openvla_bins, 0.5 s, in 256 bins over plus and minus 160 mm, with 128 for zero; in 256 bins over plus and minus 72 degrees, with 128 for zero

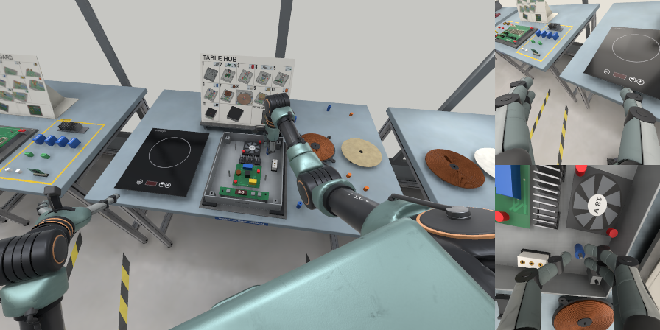R 95 -76 849, -2 55 83, -13 -83 54, 19, tips 0 -18 145, 12 18 147, -12 18 146. L -444 101 516, -42 -19 89, 91 -12 40, 126, tips 0 75 145, 12 -74 147, -12 -74 147. Base. Head -22 52. Camera 1537, 0 -61 -79

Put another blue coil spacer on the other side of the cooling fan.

171 111 99 124 129 127 38 128 128 128 128 128 128 128 128 128 128 128 128 128 128 128 255 128 128 128 128 128 128 128 128 128 128 128 128 128 128
